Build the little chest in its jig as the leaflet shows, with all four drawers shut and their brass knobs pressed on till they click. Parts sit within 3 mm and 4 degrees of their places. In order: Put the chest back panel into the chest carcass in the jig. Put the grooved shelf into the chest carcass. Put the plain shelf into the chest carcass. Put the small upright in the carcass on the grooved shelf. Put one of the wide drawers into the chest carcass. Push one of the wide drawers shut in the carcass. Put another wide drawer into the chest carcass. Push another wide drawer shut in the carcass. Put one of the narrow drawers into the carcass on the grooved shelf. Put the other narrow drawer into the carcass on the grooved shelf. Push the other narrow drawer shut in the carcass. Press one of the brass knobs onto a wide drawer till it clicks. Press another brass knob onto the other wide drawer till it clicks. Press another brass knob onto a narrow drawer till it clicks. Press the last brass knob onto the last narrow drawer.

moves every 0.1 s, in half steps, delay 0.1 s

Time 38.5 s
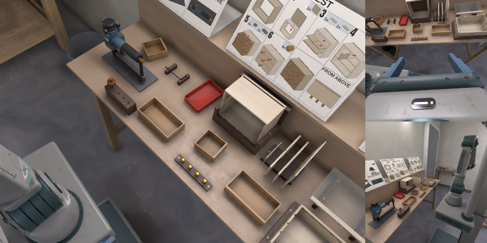C559 R484674274546563562576507436110e423589303

hold
R500494500
R500480500e500482500
R500464500e500464500
R500454500e500452500
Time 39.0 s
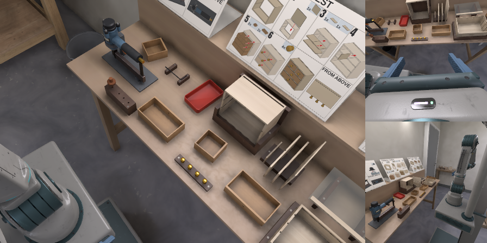C559 R484671274546563562576507436110e423588303

R500458500e502454498
R500468500e502462498
hold
hold
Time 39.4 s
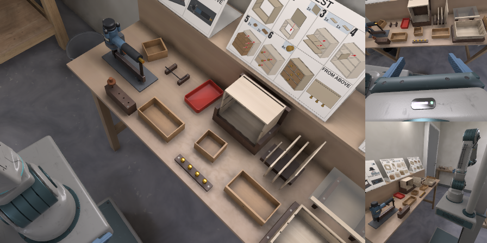C559 R484664274546563562576507436110e423579303

R500500500
hold
R500498500
hold
B501500503
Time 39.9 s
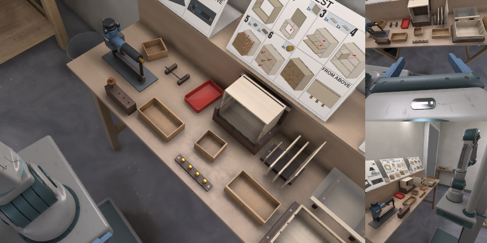C559 R484664274546563562576507436110e423578303

B502500511
B504500523
B505500535
B507500546
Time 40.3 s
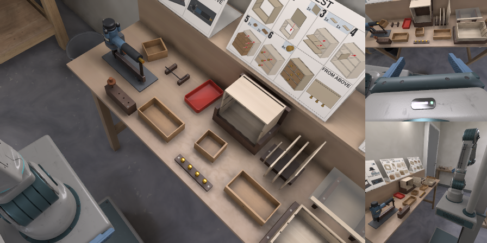C559 R486664279543563564579507440110e424578304

R500500502 B509500556
B511501565
B512501572
B513501577
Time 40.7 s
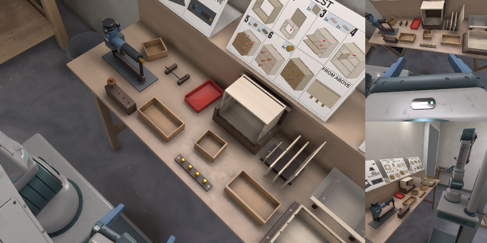C559 R491664292533563570587507452110e425578308

B514501581
B514501585
R502500502 B515501587
B515501587
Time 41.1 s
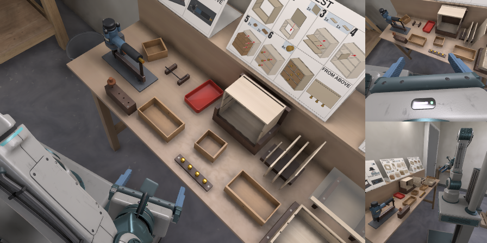C559 R494664315516563576596507473110e427578314

B514501584
B513501580
B512501574
B511501568
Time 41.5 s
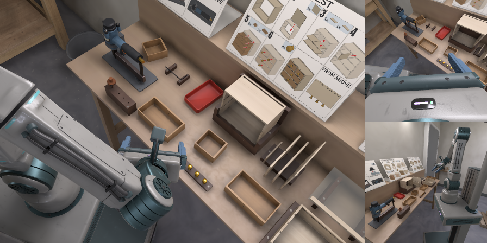C559 R492664338499563577600507496110e427578322

R500500500 B510501559
B509501550
B507501539
R500500498 B505500528
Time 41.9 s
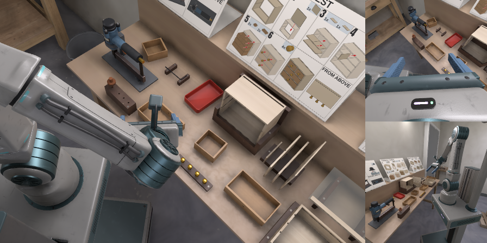C559 R487664354485563576599507513110e425578328

B503500516
hold
hold
hold
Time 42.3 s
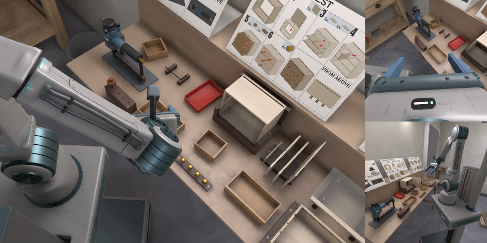C559 R486664357483563576598507516110e425578329

R504492498496494500500 B500500500
R510484499492488497500
R527478497490482497500
R543478495486478496500
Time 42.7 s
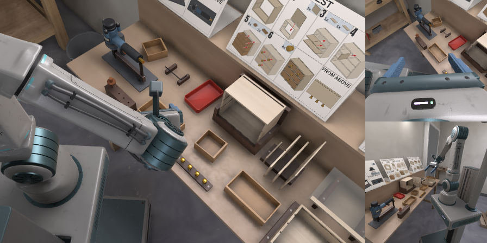C559 R488661356479567571597507523110e426578329

R576482491481470494500
R602486490477462489500
R620492488477458487500
R624500489478458485500
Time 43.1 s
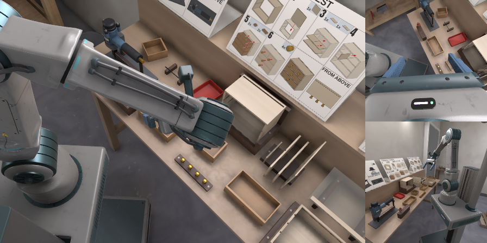C559 R504658354469576557591506542110e439580331

R624510489478458483500
R626516489478456479500
R628522487481456478500
R628528487481454476500
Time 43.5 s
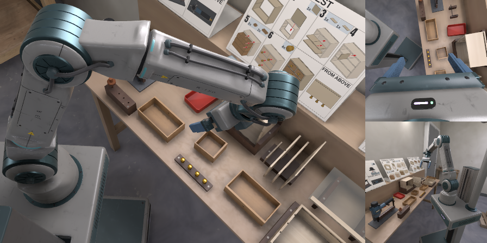C559 R533660351465589531572504569110e467591338

R626536487483452474500
R624540491483450470500
R618544492488452468500e567558510
R604542492489454471500e554550506
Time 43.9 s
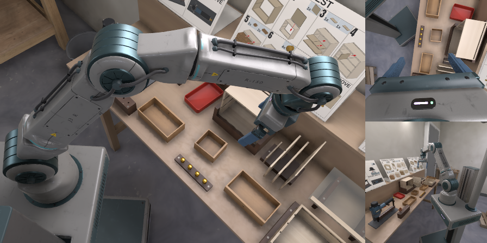C559 R558668349476597510545502589110e485603342

R577534493493466477500
R551524496496476483489
R530516500499486488500
R520510498499490492465
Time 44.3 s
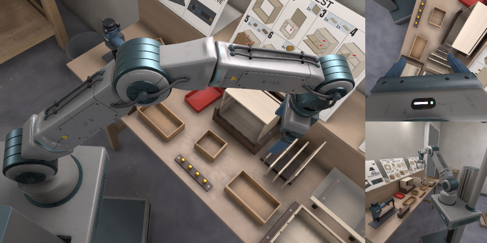C559 R570674348486599503528501596099e490609342

R516510498499492494500
R518510500499490494469
R520510498499490492500
R529514497499486490484
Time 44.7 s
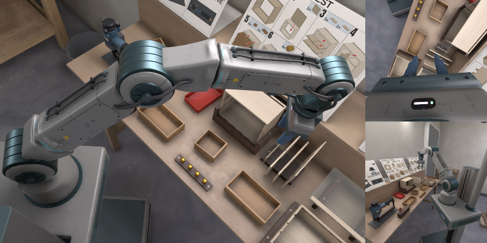C559 R573675347490599501522501598039e491610343

R548530500500474482500
R570548502501460474500
R590566503502448466500
R600578504507438461500
